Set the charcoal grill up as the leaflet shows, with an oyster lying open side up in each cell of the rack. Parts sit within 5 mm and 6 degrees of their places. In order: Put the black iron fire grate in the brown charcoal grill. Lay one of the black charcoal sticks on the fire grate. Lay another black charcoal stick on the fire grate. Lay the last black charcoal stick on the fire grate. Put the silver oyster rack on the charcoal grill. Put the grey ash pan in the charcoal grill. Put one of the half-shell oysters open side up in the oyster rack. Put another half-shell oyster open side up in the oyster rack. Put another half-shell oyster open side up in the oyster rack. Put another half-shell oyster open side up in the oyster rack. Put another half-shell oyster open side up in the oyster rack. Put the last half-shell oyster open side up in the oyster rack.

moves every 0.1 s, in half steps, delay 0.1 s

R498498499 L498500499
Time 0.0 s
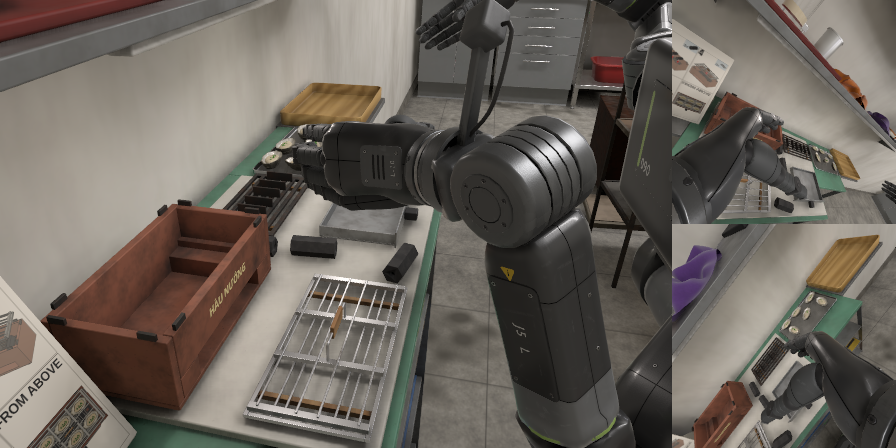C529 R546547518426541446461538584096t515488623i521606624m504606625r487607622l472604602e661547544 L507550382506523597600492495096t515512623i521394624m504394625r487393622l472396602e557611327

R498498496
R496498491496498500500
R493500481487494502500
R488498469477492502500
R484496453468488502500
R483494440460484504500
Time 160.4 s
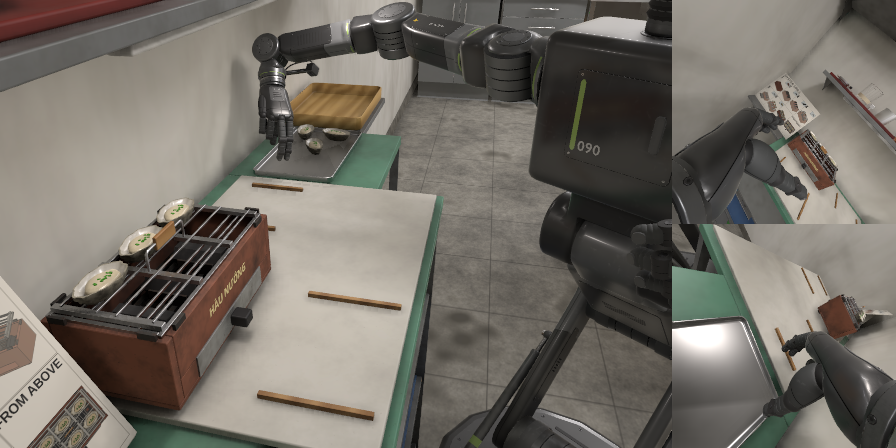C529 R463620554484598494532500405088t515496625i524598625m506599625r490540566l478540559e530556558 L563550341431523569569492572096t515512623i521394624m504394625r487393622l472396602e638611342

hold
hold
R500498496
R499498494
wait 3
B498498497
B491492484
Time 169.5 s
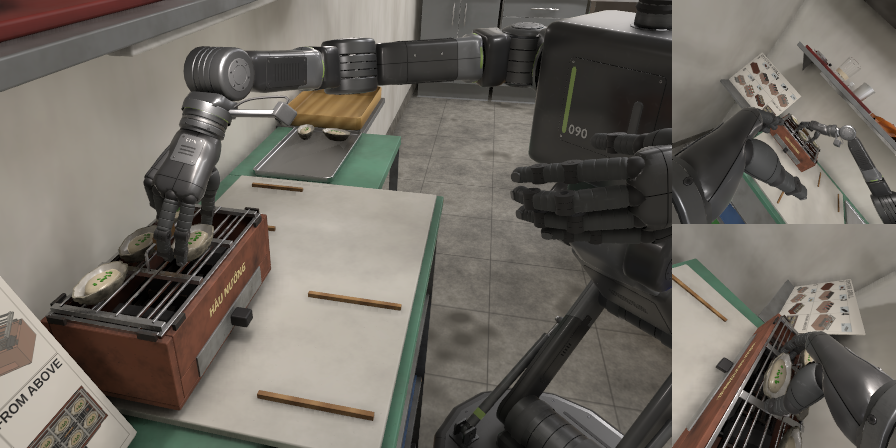C529 R449597410484599504477500403075t516501625i524591625m506590625r490543556l478542551e504560495 L551550365442523578579492561096t515512623i521394624m504394625r487393622l472396602e626611356

Rt499500500i500501500m500501500
Rt499499500i500501500m500501500
Rt500498500i500502500m500502500
Rt500498500i500502500m500503500
Rt500495500i499506500m500507500r500499501l500499501
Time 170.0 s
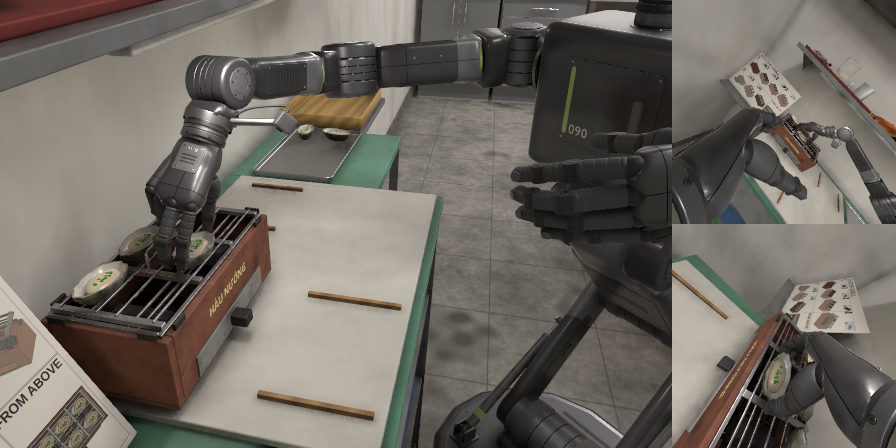C529 R449599410483598504477500403080t515498624i524593625m506592625r490543556l478542551e504561495 L551550365442523578579492561096t515512623i521394624m504394625r487393622l472396602e626611356

Rt500494500i499506500m500508500r500500503
Rt500496500i500506500r500499504l501498505
Ri500503500r500498507l501499504
hold
Rr500499504l500500502
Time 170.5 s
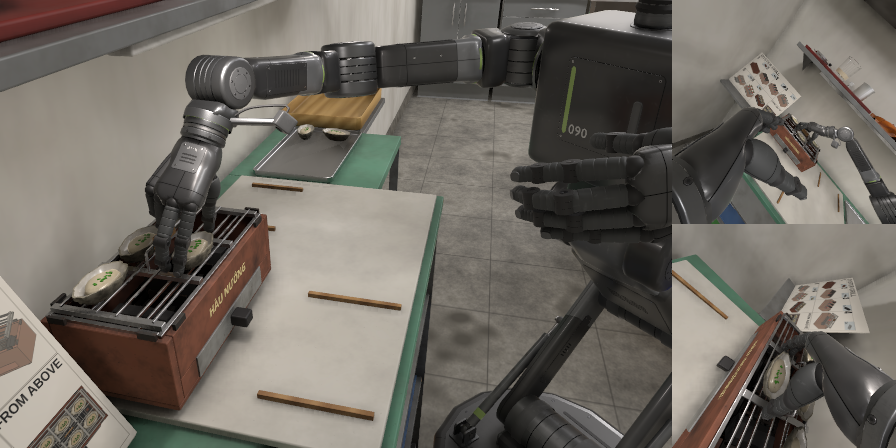C529 R449599410483598504476500403094t515492624i524601625m506601625r490541562l479540555e504561495 L551550365442523578579492561096t515512623i521394624m504394625r487393622l472396602e626611356

Rr500500502
Rr500500502l500500502
hold
Rl500500502
hold
hold
R503498507l501500501
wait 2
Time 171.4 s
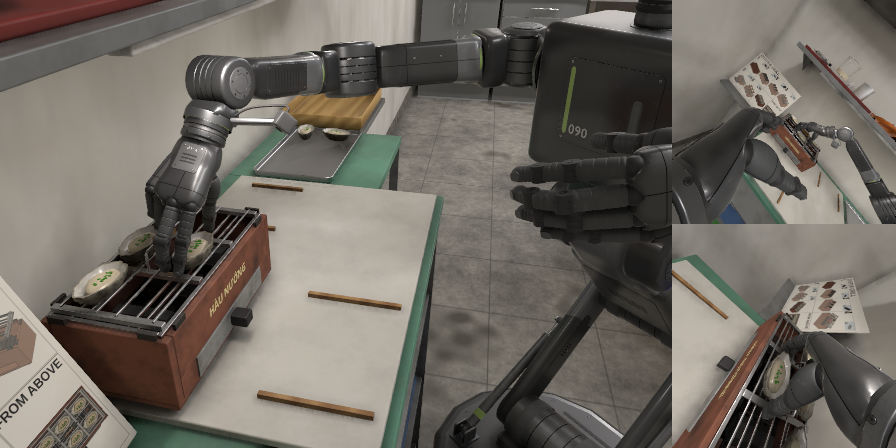C529 R449599410483598504477500403094t515492624i524601625m506601625r490540566l478539559e504561496 L551550365442523578579492561096t515512623i521394624m504394625r487393622l472396602e626611356

hold
R503494502
R506476501
R507456500
R509448501e499468494
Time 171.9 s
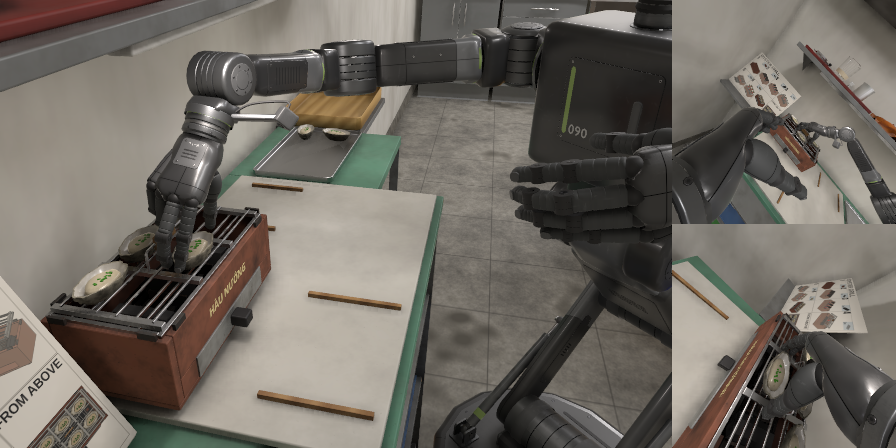C529 R450597411483598504476500403094t515492624i524601625m506601625r490540566l479539559e504561496 L551550365442523578579492561096t515512623i521394624m504394625r487393622l472396602e626611356

R509454501
R506470501
hold
hold
hold
R501498503
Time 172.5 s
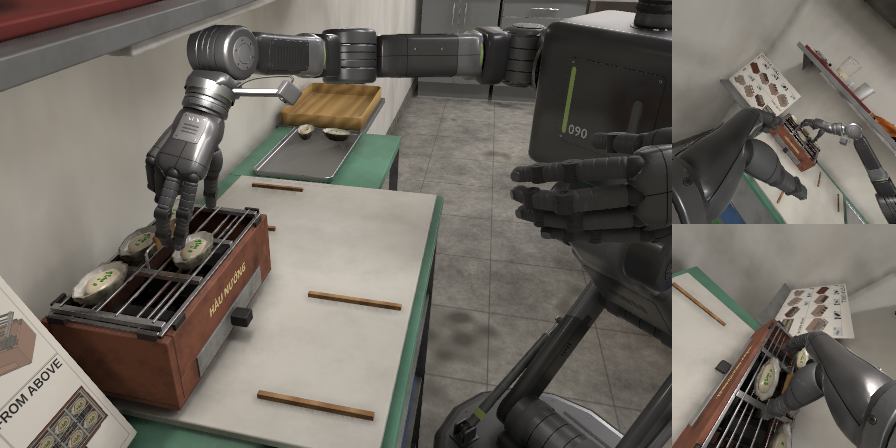C529 R451589410483598504476500403094t515492624i524601625m506601625r490540566l479539559e504556496 L551550365442523578579492561096t515512623i521394624m504394625r487393622l472396602e626611356

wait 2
Rm500499500
Rt500499500i497501500m499485499
Rt500497499i494503499m499458485
Rt500496499i493504499m500447461
Ri494503499m501462454
Rm501484466
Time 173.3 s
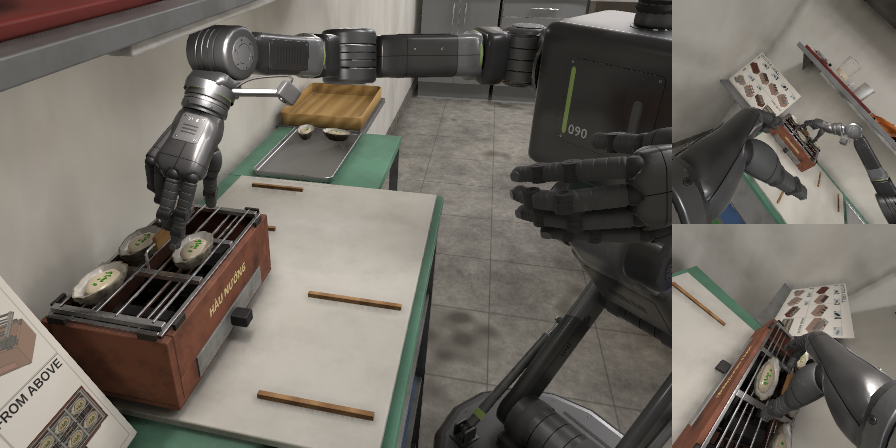C529 R451589410483598504476500403077t515490624i518604624m505559609r490540566l479539559e504556496 L551550365442523578579492561096t515512623i521394624m504394625r487393622l472396602e626611356

Rm501497485
hold
hold
hold
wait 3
R503502525498504499500t500504501i500490502
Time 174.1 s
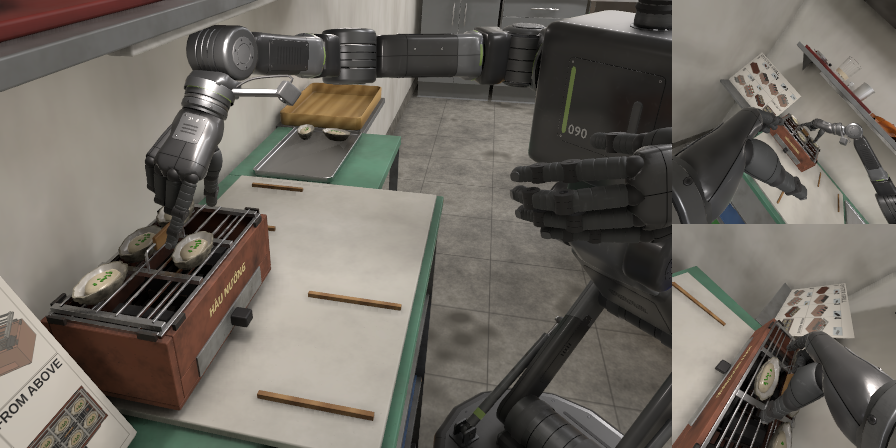C529 R451589410483598504476500403071t515488623i515606624m506544575r490540566l479539559e504556496 L551550365442523578579492561096t515512623i521394624m504394625r487393622l472396602e626611356

R508504552497510498500t500509501i500484502
R510510586493516496500t500511501i500484501
R513512604491520495500t500513500i500488500
R513514616491522495500t500512500i500496500
R515514617493522493500t500511500i500495500
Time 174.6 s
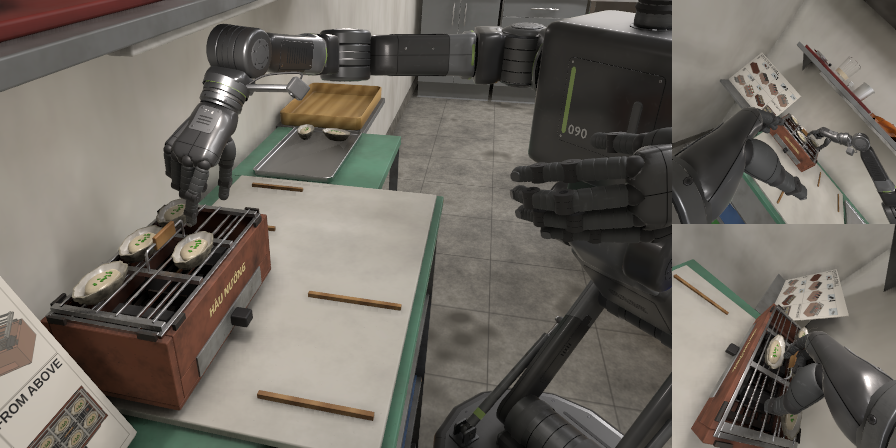C529 R453592427486599502465497406047t515502624i515586625m506544575r490540566l479539559e503559513 L551550365442523578579492561096t515512623i521394624m504394625r487393622l472396602e626611356

R515514617493522493500t500503500i500496500m500500499e523508615
R514514614493522493500t500505500i500491500m500500497r500500498l500500499e533506614
R514514614493522493500t500502500i500499500m500500499r500500501l500499500e538504606
R516516615493522493500t500504500i500497500r499500500
R515516617493522493500t500501500i500503500m500500502r500500501l500500501
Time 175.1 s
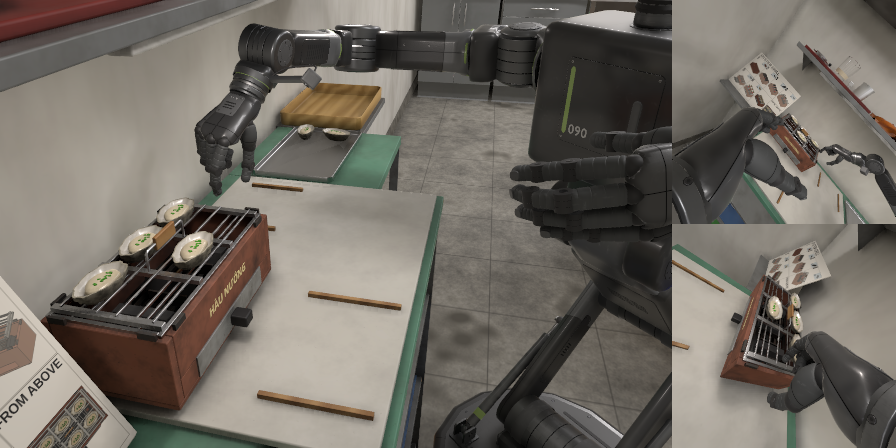C529 R456596456491600497448493415036t515511624i515580626m506544573r490540566l479539559e509562542 L551550365442523578579492561096t515512623i521394624m504394625r487393622l472396602e626611356

R515514617493522493500m500500501
R515512617491522495500i500502500
R516514615491522495500
R516516615493522493500
R516514615493522493500
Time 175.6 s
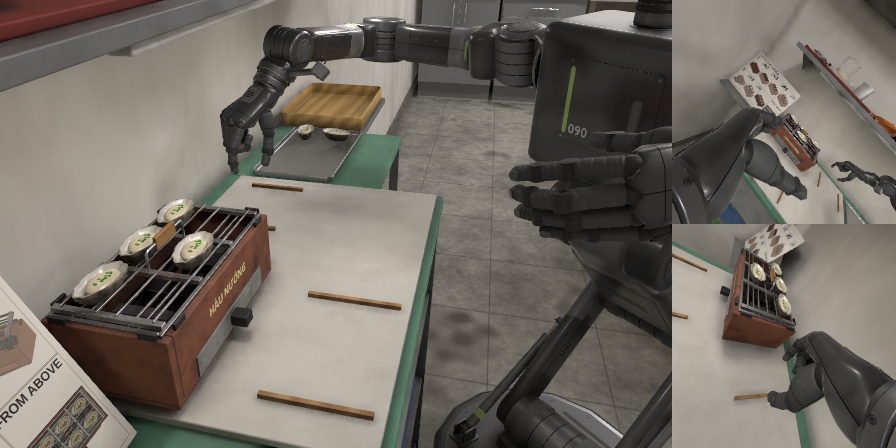C529 R459600484494599491432489427036t515512624i515582626m506544574r490540566l479539560e524562566 L551550365442523578579492561096t515512623i521394624m504394625r487393622l472396602e626611356

R516514615493522493500
R516514615491522495500
R515514613491522495500
R514514614491522495500e574484543
R516516615493522493500
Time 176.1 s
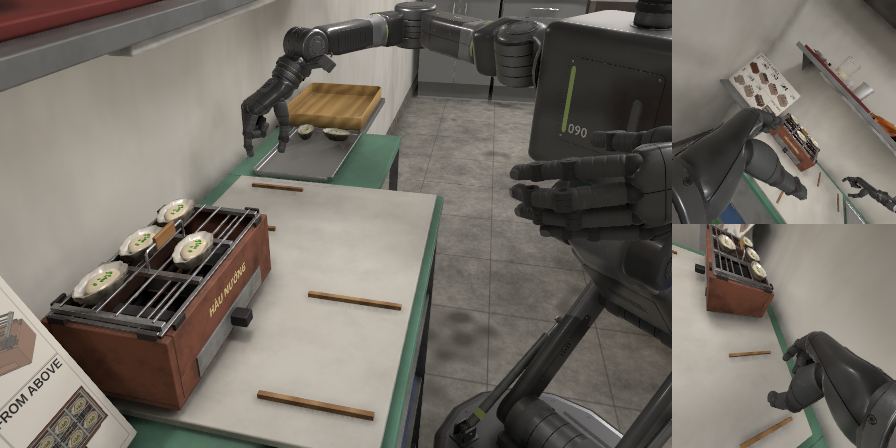C529 R463604513497599485419488442036t515512624i515582626m506544574r490540566l479539560e542557582 L551550366442523578579492561096t515512623i521394624m504394625r487393622l472396602e626611356

R513516616493522493500
R515516617493524493500
R514514614491524495500
R515514613491522495500
R514514614494522494500
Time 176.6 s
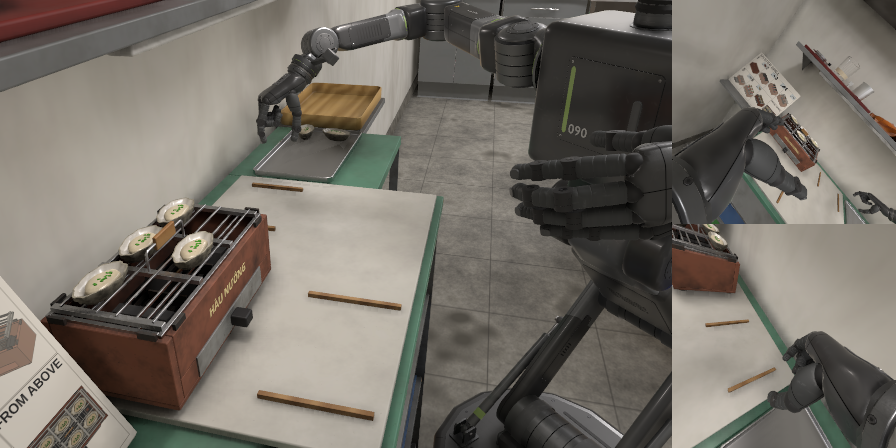C529 R466608542498598478409489460036t515512624i515582626m506544574r490540566l479539560e559554589 L551550366442523578579492561096t515512623i521394624m504394625r487393622l472396602e626611356

R514516614494522494500
R514516614493522493500
R516516615491522495500
R516514615491522495500
R515514613491522495500
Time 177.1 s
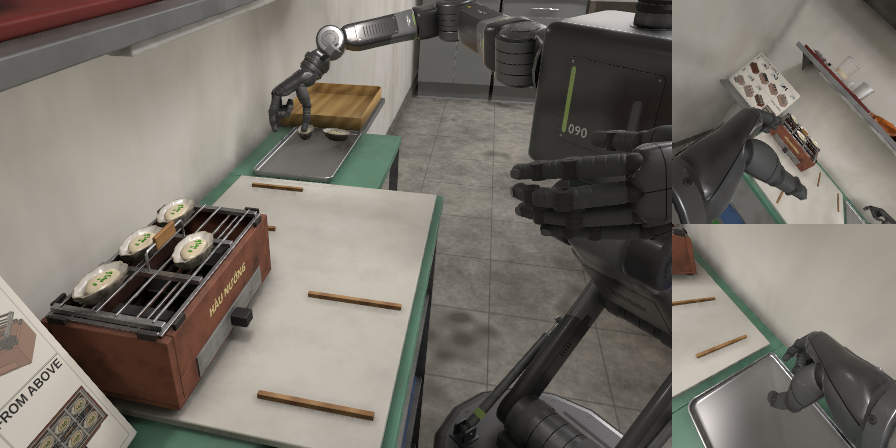C529 R469613570498596472403492478036t515512624i515582626m506544574r490540566l479539560e568554591 L551550366442523578579492561096t515512623i521394624m504394625r487393622l472396602e626611356

R513514612493522493500
R512514613494524494500
R512514613494524494500
R514516614494522494500
R515518613493522493500
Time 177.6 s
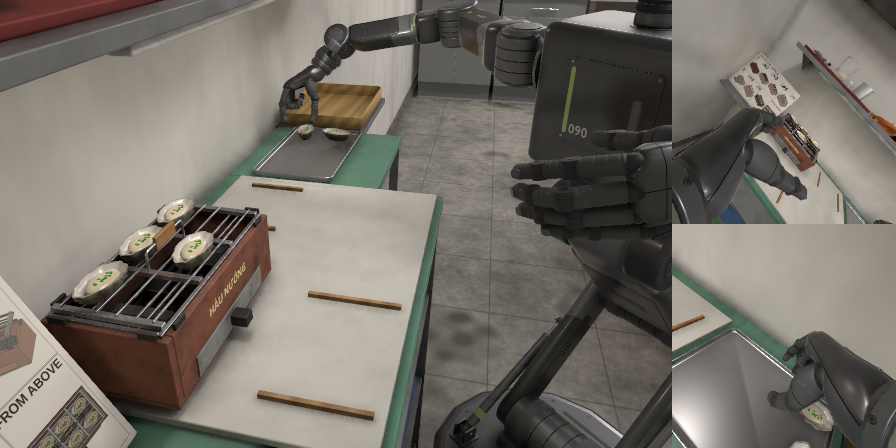C529 R473617599497594465400496498036t515512624i515582626m506544574r490540566l479539560e570558592 L551550366442523578579492561096t515512623i521394624m504394625r487393622l472396602e626611356

R513524604493520496500
R511532589493518496500
R508538556498512496500e459534486 Le500500500
R502536523501506498500e477532491
R500524504e493520493
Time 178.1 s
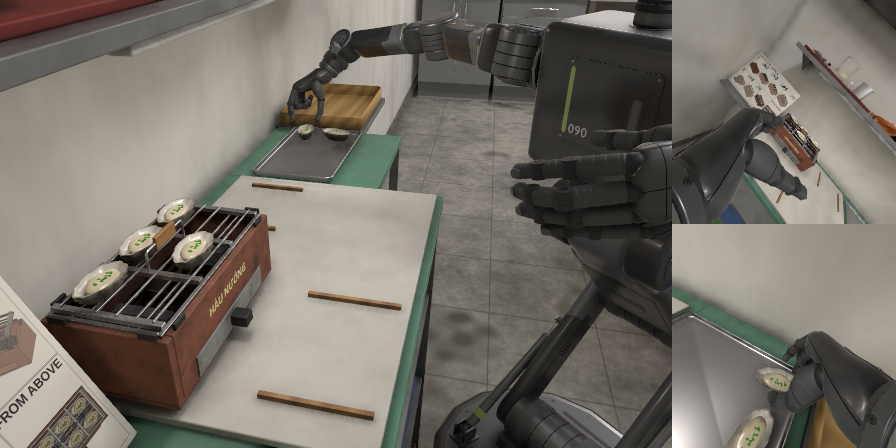C529 R475624620495592461401500512036t515512624i515582626m506544574r490540566l479539560e560565589 L551550366442523578579492561096t515512623i521394624m504394625r487393622l472396602e626611356

Re495510497
R499498497
hold
hold
hold
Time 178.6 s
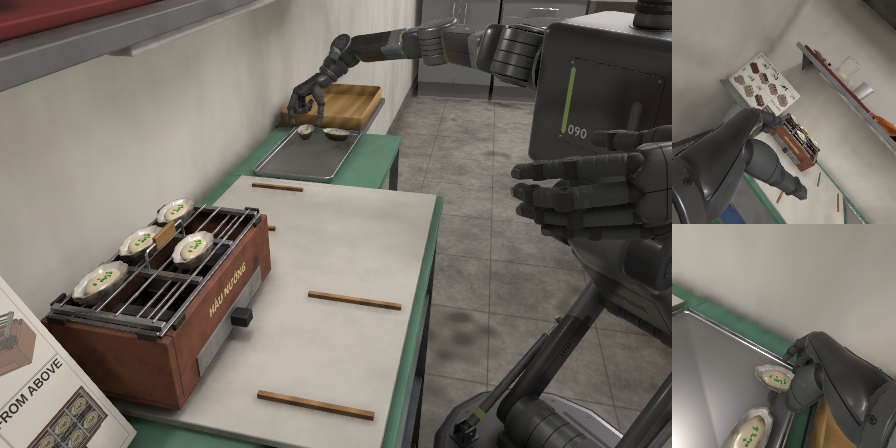C529 R475627620495592461401500512036t515512624i515582626m506544574r490540566l479539560e559568589 L551550366442523578579492561096t515512623i521394624m504394625r487393622l472396602e626611356

hold
hold
R500498496
R500498493
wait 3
R502508497
R502520497
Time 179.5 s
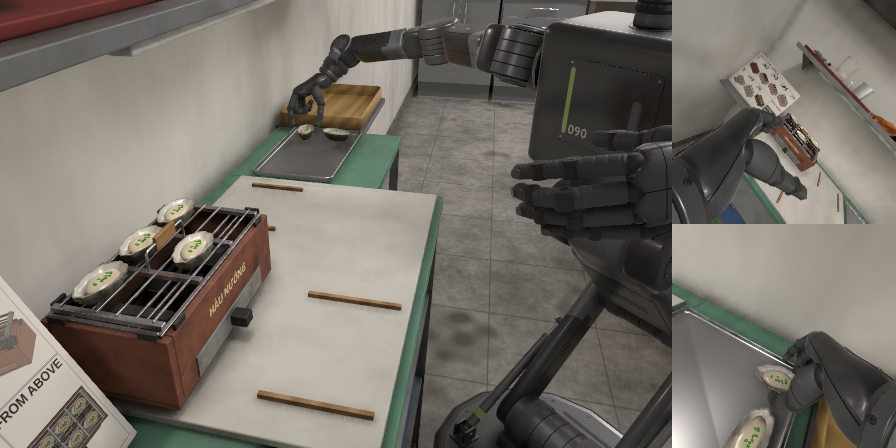C529 R475627619495592461401500513036t515512624i515582626m506544574r490540566l479539560e559567589 L551550366442523578579492561096t515512623i521394624m504394625r487393622l472396602e626611356

R502524497
R500518496e492520497
R499510497
hold
hold
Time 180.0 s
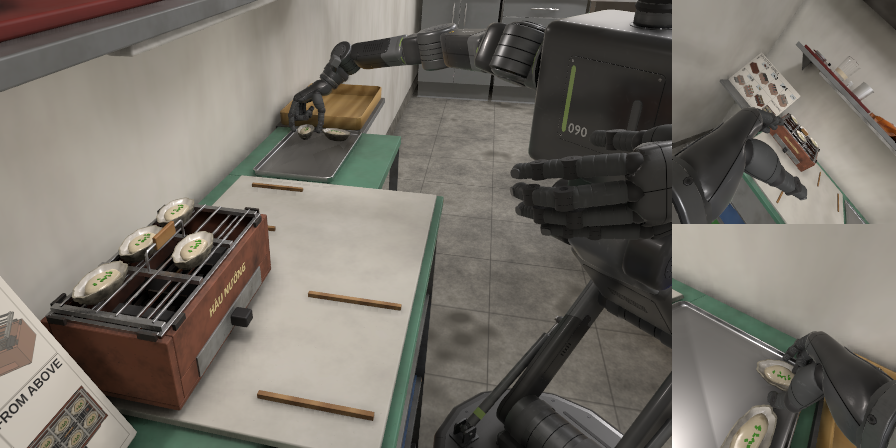C529 R475632619495592461401500512036t515512624i515582626m506544574r490540566l479539560e559571588 L551550366442523578579492561096t515512623i521394624m504394625r487393622l472396602e626611356

Rt500503500i500497500
Rt500505500i500495500
Ri500495500
Rt500504500i500495500
Rt500504500i500495500
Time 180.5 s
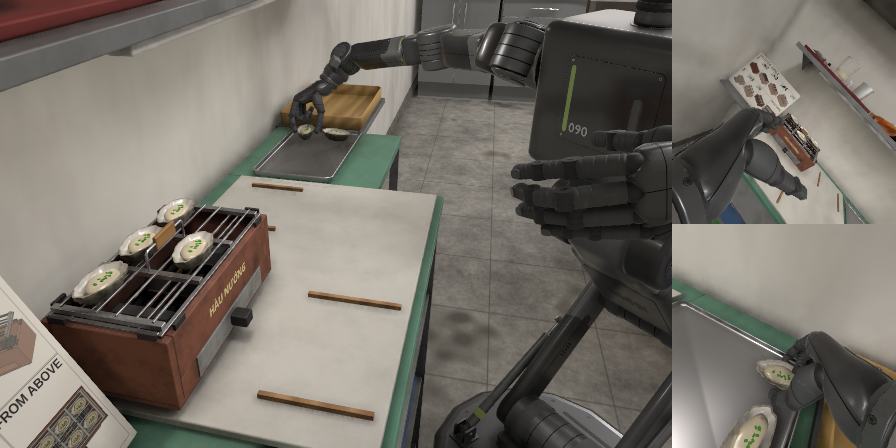C529 R475632619495592461401500512029t515516624i515577626m506544574r490540566l479539560e558571588 L551550366442523578579492561096t515512623i521394624m504394625r487393622l472396602e626611356

Rt500504500i500494500
Rt499500500i500499500
Rt500503499i500495499l500500499
Rt501508498i501491498m500500497r500500497l500500498
Rt501512498i501488498l501500497
R502494497m500500497r500500497
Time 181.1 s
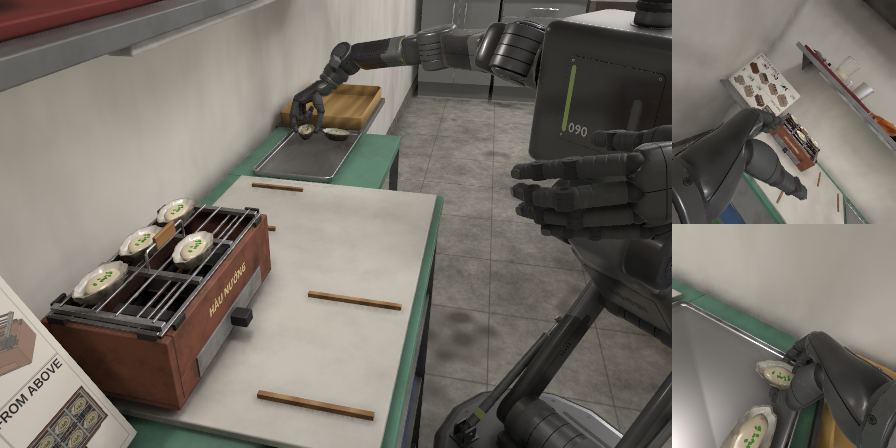C529 R475632619495592461401500512026t515518624i515573625m506543574r490540566l478539559e558571588 L551550366442523578579492561096t515512623i521394624m504394625r487393622l472396602e626611356

R502484497t501512498i501489498m500500497r500500497l501501497
R502470497m500500497r500500497
R499454497m500500497r500500497l500500498
R499446497m500500497r500500497l500500498
R499448497
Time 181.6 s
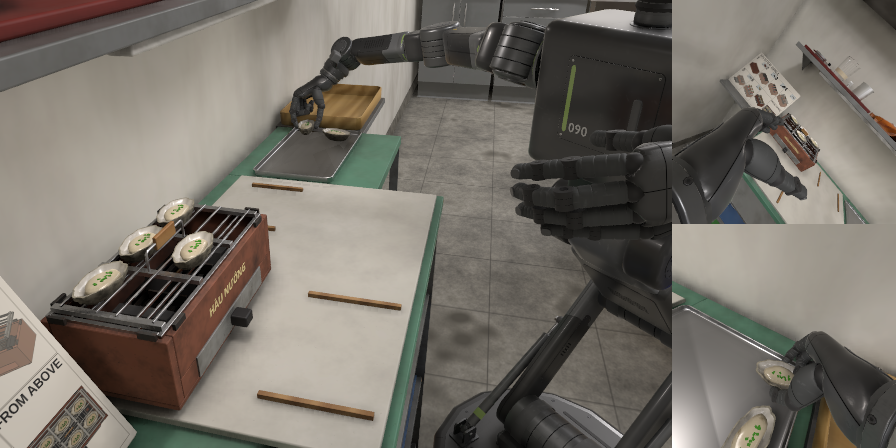C529 R475627619495592461401500512025t515519624i515573625m506544568r490540561l479540555e560569589 L551550366442523578579492561096t515512623i521394624m504394625r487393622l472396602e626611356

R500460496m500500497r500501497l500501498
R500476496
hold
Rm500501498r499501499l500501499
hold
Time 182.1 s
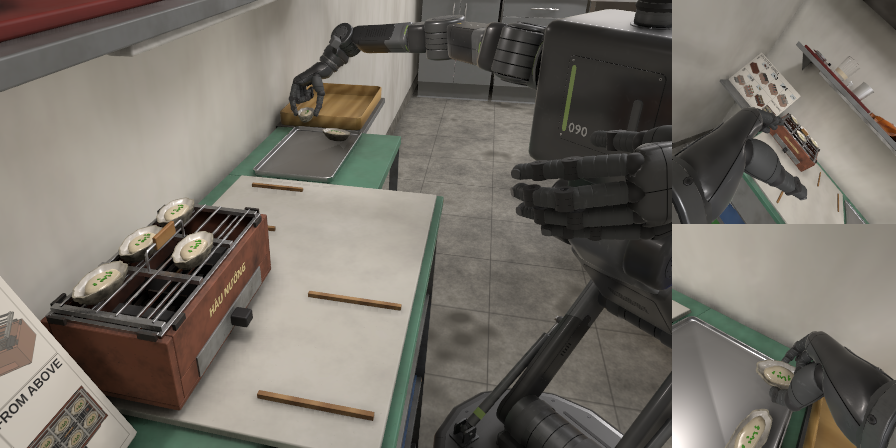C529 R475619619495592461401500513025t515519624i515573625m506544564r490541557l478541552e562566590 L551550366442523578579492561096t515512623i521394624m504394625r487393622l472396602e626611356

R499496497
Rr500501499l500500499
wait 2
R498492473
R499486445
R499478415
R500474397
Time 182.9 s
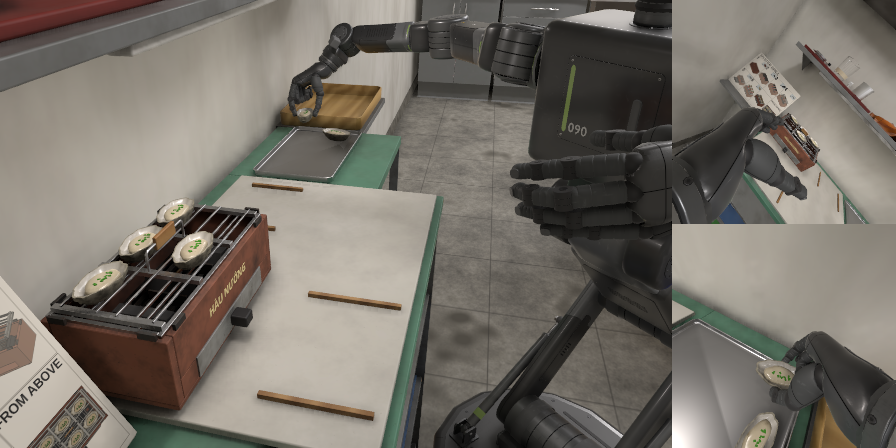C529 R475619615495592461401500512025t515519624i515573625m506545563r490542556l478542551e566565591 L551550366442523578579492561096t515512623i521394624m504394625r487393622l472396602e626611356

R499472384500502500500
R497472379
R495472379
R496472380498502499500
R496472380
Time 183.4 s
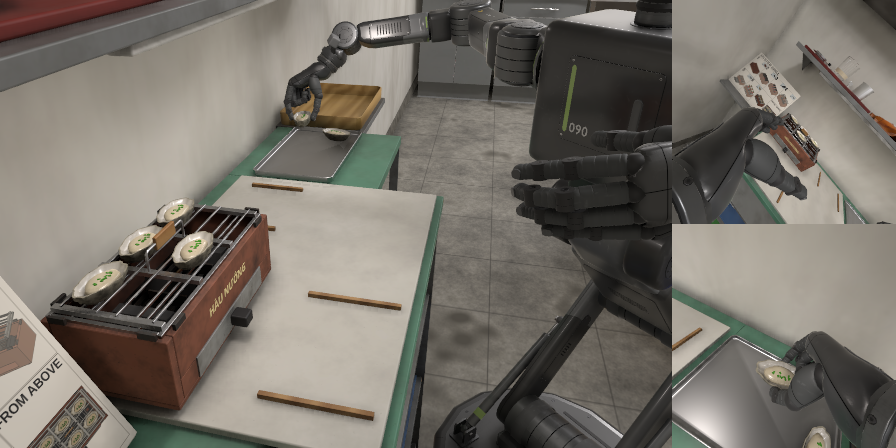C529 R475612588495592462401500514025t515519624i515573625m506545563r490542556l478542551e577557593 L551550366442523578579492561096t515512623i521394624m504394625r487393622l472396602e626611356

R496472380
R496470380
R496472380500502500500
R496472380
R496472377
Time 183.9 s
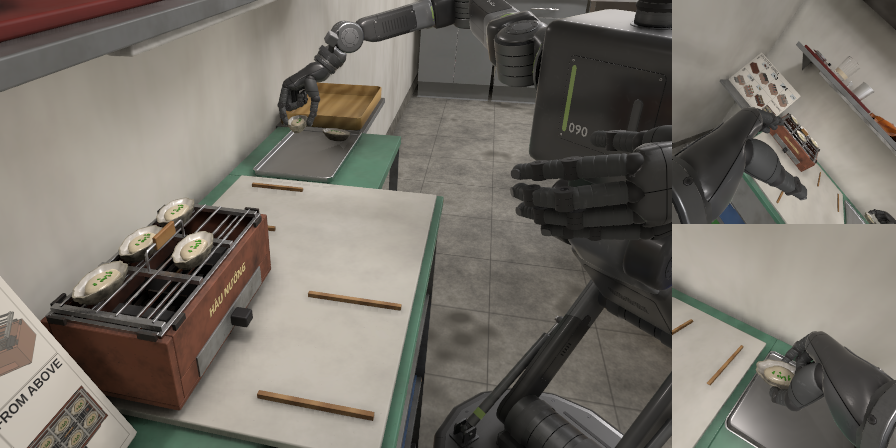C529 R474606559494592462401500515025t515519624i515573625m506545563r490542556l478542551e576546592 L551550366442523578579492561096t515512623i521394624m504394625r487393622l472396602e626611356

R495472382497502501500
R496472380
R498472381
R496472380
R495474382500502500500
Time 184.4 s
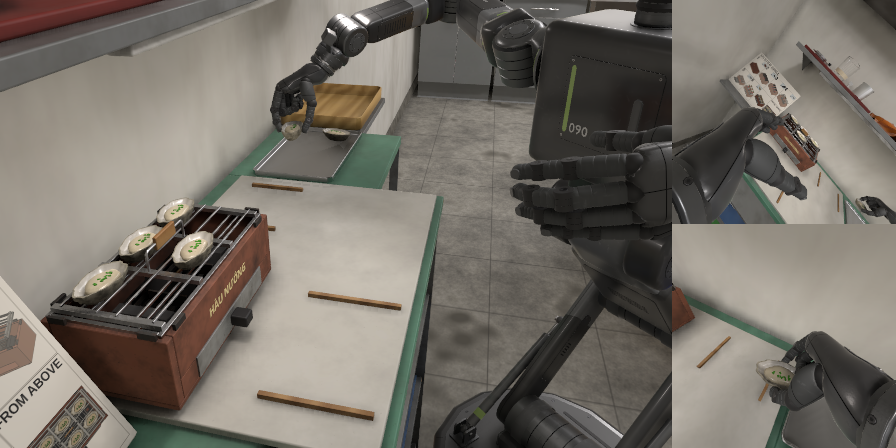C529 R473599530494592461401500516025t515519624i515573625m506545563r490542556l478542551e565544589 L551550366442523578579492561096t515512623i521394624m504394625r487393622l472396602e626611356

R495474382
R494474381500502500500
R493476378
R492476380500502500500
R492478380500502500500
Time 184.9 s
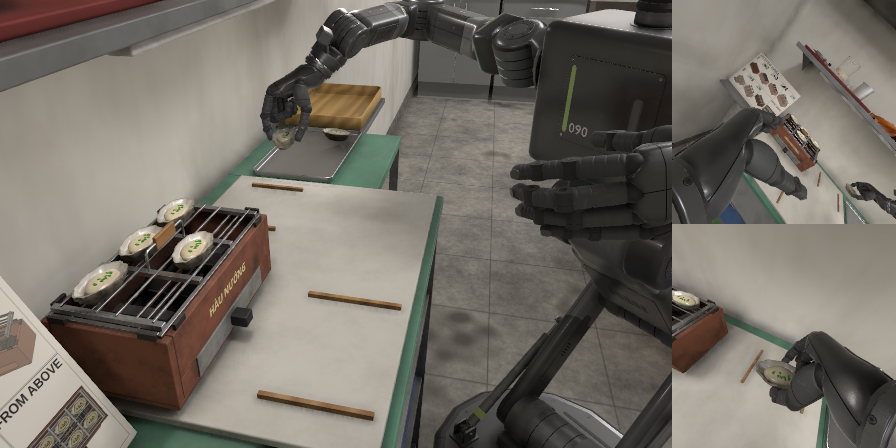C529 R472594501493592462402500517025t515519624i515573625m506545563r490542556l478542551e543554582 L551550366442523578579492561096t515512623i521394624m504394625r487393622l472396602e626611356

R491478382
R489478380500502500500
R488478382e412534392
R488480382e422520386
R488482382499502502500e433512384
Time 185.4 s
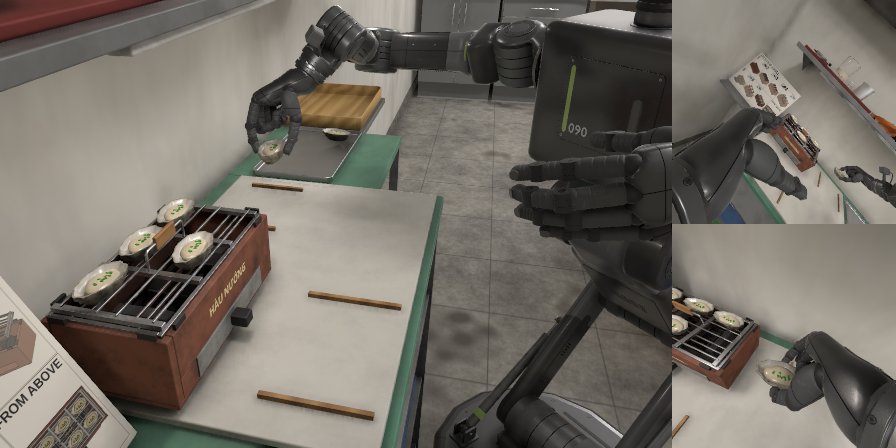C529 R469589472493592462402500519025t515519624i515573625m506545563r490542556l478542551e518568559 L551550365442523578579492561096t515512623i521394624m504394625r487393622l472396602e626611356

R489482380
R486482381500502500500
R485482383500502500500
R485482383t500511499i502488498r500501500
R484484385499502502500
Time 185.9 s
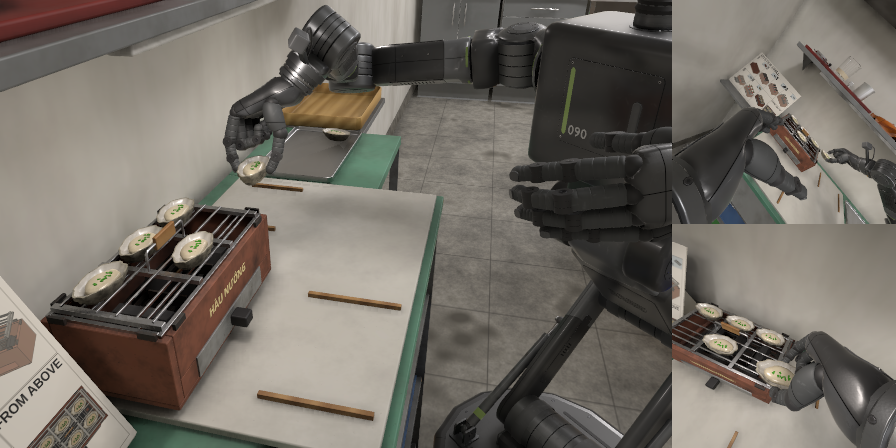C529 R466585443493592462402501520025t515519624i515573625m506545563r490542556l478542551e505569529 L551550365442523578579492561096t515512623i521394624m504394625r487393622l472396602e626611356

R481486387
R473492387499502502500e499478384
R464502391e506476391
R455508394499502502500
R444520400
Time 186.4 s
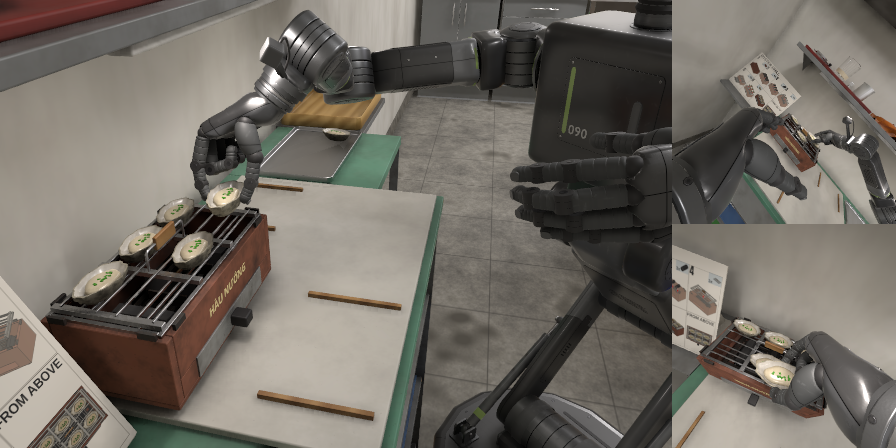C529 R460583414492592462402501522025t514518624i516573625m506545563r490543556l478542551e503565500 L551550365442523578579492561096t515512623i521394624m504394625r487393622l472396602e626611356

R440524407499502502500
R442526422
R450524436
R458528453
R476534474t502512498i501489498
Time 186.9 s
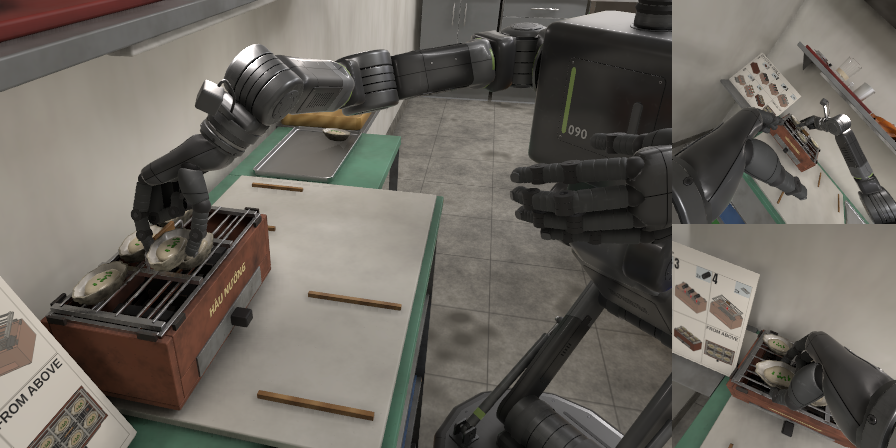C529 R447589391492592463403501523025t514518624i516573625m506545563r490543556l478542551e512561473 L551551365442523578579492561096t515512623i521394624m504394625r487393622l472396602e626611356

R488544493
R495544504
R499532506499502502500t501507499i500493499
Rt500501500i500499500
R501502503t499499500i500501500
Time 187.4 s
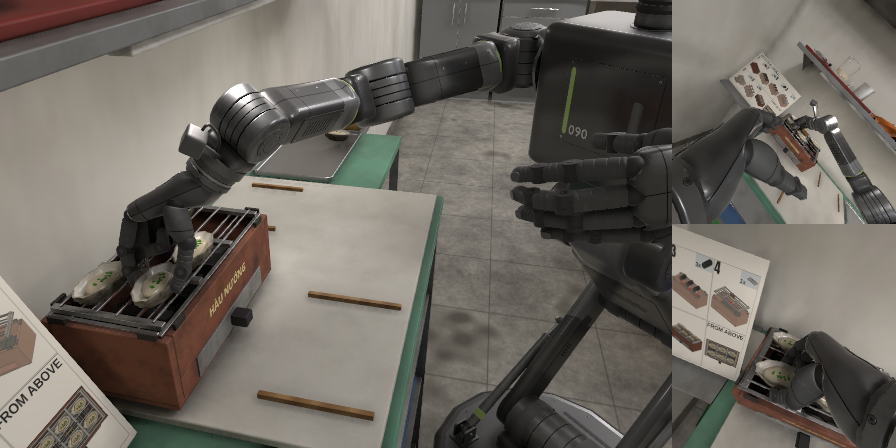C529 R443599388491592462403500523025t515518624i515573625m506545563r490543556l478542551e516564467 L551550365442523578579492561096t515512623i521394624m504394625r487393622l472396602e626611356

R501496503t500498500i501501500
Rt500498500i501502500
Rt500497500i500502500
Rt500494500i500507500m500499503r500498502l500499502
Rt500496500i499506500m500500506r500497504l500499503
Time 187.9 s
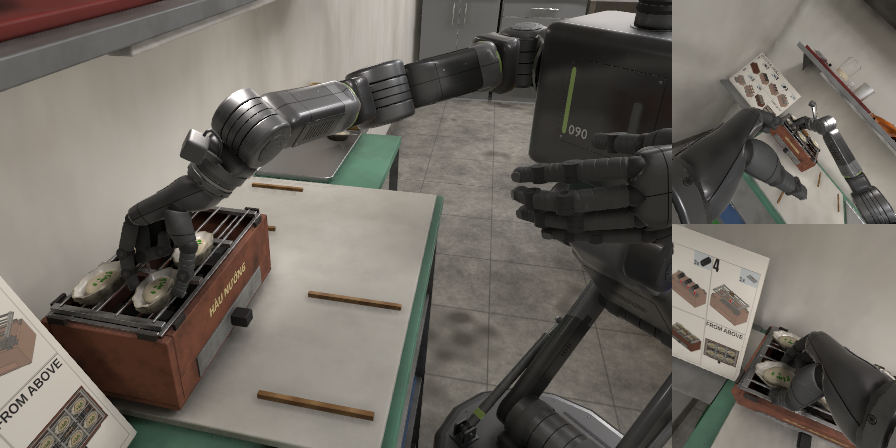C529 R443599388491592462403500523030t514515625i516576626m506545563r490543556l478542551e516564466 L551550365442523578579492561096t515512623i521394624m504394625r487393622l472396602e626611356

Rm500500506r500498506l501497504
Rm500500506l501499505
Rm500499505r500500503
Rm500499504r500500502l500500503
Rt501500500r500500502
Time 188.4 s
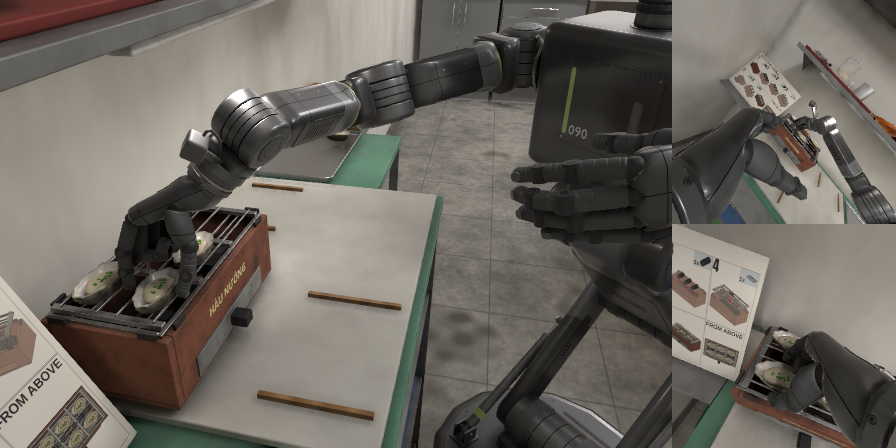C529 R443599388491592462403500523036t514511625i515582626m506544572r490541562l479539557e516564466 L551550365442523578579492561096t515512623i521394624m504394625r487393622l472396602e626611356

Rr500500502l500500502
Rr500500502
Rr500500502
hold
R501498506
R502498508
R501498510
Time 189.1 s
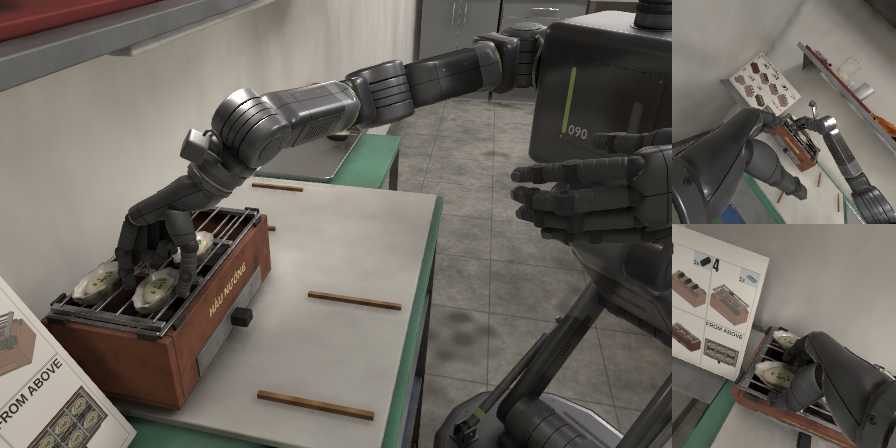C529 R443599388491592462403500523036t515511625i515582626m506543574r490540566l478539559e516564467 L551550365442523578579492561096t515512623i521394624m504394625r487393622l472396602e626611356

hold
hold
hold
R504474505
R504448512500498500500
R510430541502494501500e470480552
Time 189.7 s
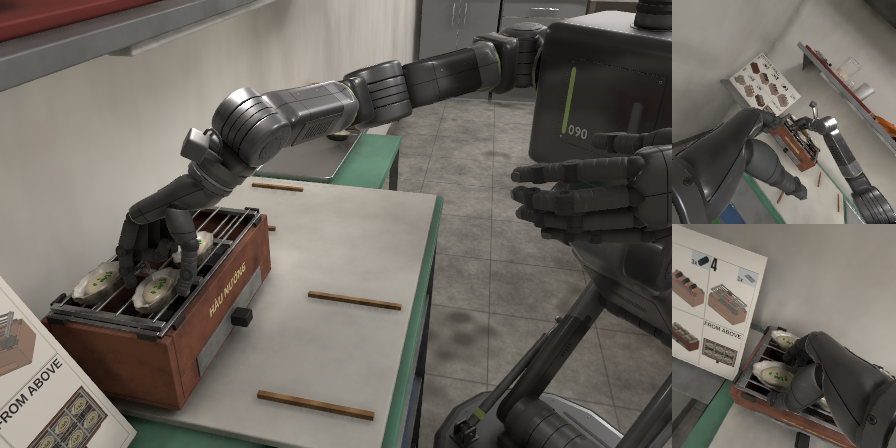C529 R443598389491592462403500523036t515511625i515582626m506543574r490540566l478539559e515564468 L551550365442523578579492561096t515512623i521394624m504394625r487393622l472396602e626611356

R518438574502488501500e450492596
R522460605504484500500
R526484617504482500500
R529498621506480501500
R530500619506480501500
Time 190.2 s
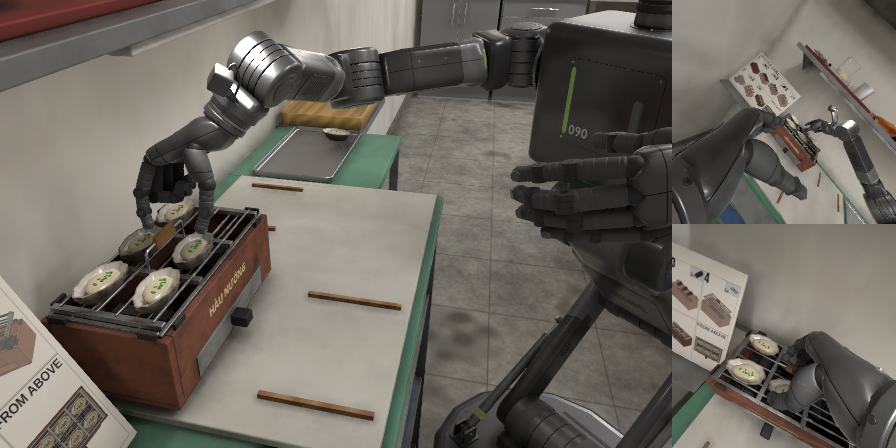C529 R447587406493593464401498514036t515511625i515582626m506543574r490540566l478539559e505564491 L551550365442523578579492561096t515512623i521394624m504394625r487393622l472396602e626611356

R528498618506480501500
R529500621507480500500
R529498621506480501500e513504628
R529500621506480501500e523500627
R529500621504480500500e533498626
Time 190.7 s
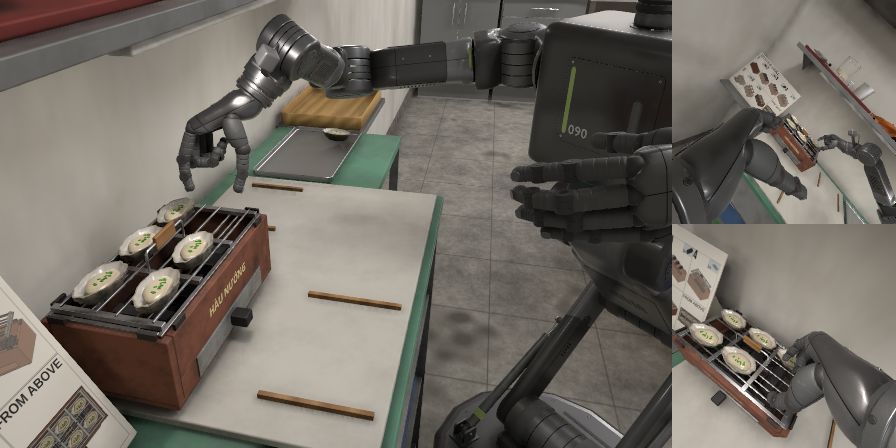C529 R454587435496595468400495498036t515511625i515582626m506543574r490540566l478539559e504569523 L551550365442523578579492561096t515512623i521394624m504394625r487393622l472396602e626611356

R530502619506480499500e540494619
R531504618506480501500
R531506618506480501500
R529506617506480501500
R528506618506480501500
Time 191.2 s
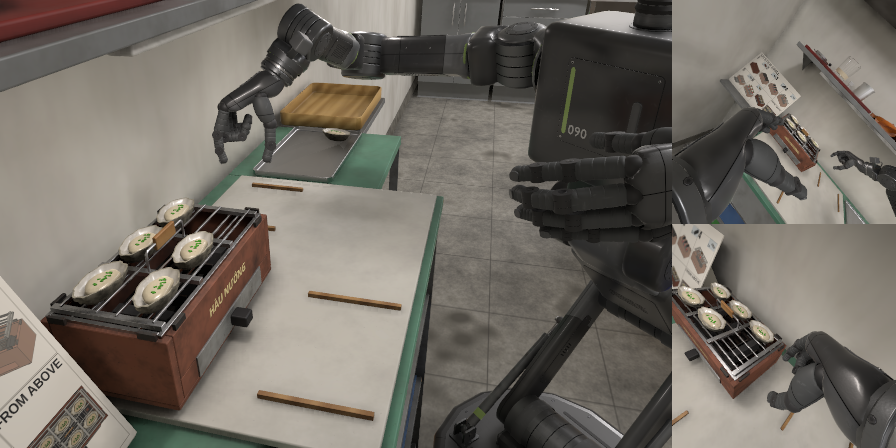C529 R461588464500596472402494481036t515511625i515582626m506543574r490540566l478539559e514567553 L551550365442523578579492561096t515512623i521394624m504394625r487393622l472396602e626611356

R529508617506480501500
R529510617506480501500
R530512615504480500500
R528514614504482500500
R528516614506482501500
